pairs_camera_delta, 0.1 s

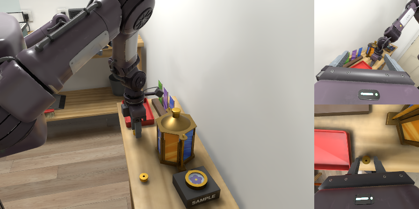R -76 94 942, 1 85 52, 34 49 -80, 42. L -179 -212 1014, 77 43 -46, -60 26 -76, 110. Base. Camera 1449, -1 -85 -52

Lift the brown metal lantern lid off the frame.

R: position x=+4 y=-29 z=-22 rotation rx=+1.4 ry=+1.2 rz=-2.9 grip=+13 | L: position x=+0 y=+0 z=+0 rotation rx=+0.1 ry=+0.0 rz=+0.0 | base forward=+0 left=+0 turn_left=+0.0
